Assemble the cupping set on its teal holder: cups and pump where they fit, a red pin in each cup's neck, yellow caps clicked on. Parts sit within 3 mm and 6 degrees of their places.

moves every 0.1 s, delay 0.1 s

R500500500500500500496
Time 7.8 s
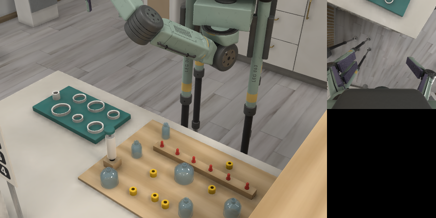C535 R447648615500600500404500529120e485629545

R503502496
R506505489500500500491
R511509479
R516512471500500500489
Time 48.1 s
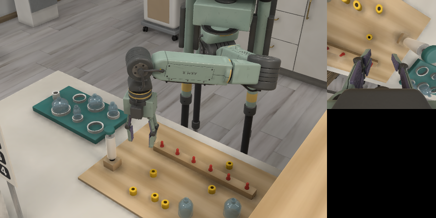C535 R484689484500600501403500524053e571647504

R531501451499490499500
R532501450499491499500
R531501450499491500500
R531501450499492500500
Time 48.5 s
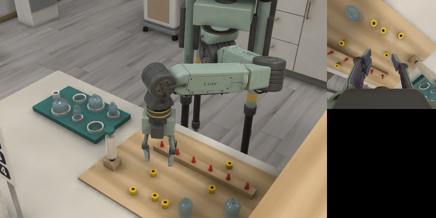C535 R499690461500600500400500509053e575648505

R531503451500493500500
R529504452499493500500
R523507461499494500500
R517509471499495499500
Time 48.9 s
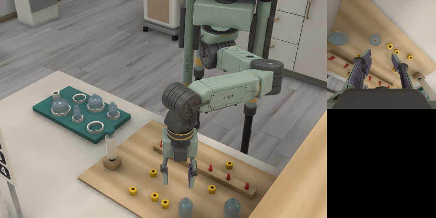C535 R511691441499600501400499498053e574650504

R509510484499497499500
R503510493
R500506499
hold
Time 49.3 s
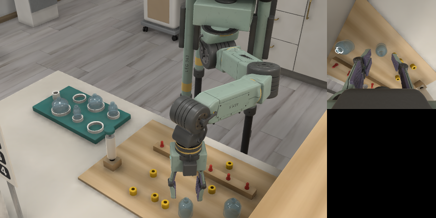C535 R515695435500600501400500494053e572652503

hold
hold
hold
R500505499
R501510499
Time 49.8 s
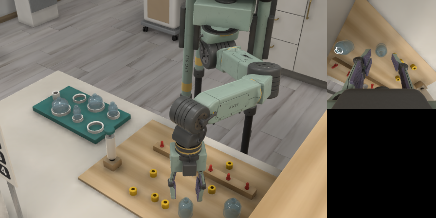C535 R515695435500600500400500494053e572652503

R501517499
R501521500
R500523500
R500520500
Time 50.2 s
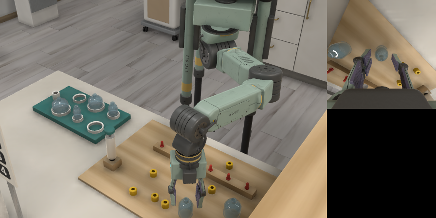C535 R515702435500600500400500494053e573655502

R500514500
R500510500
hold
hold
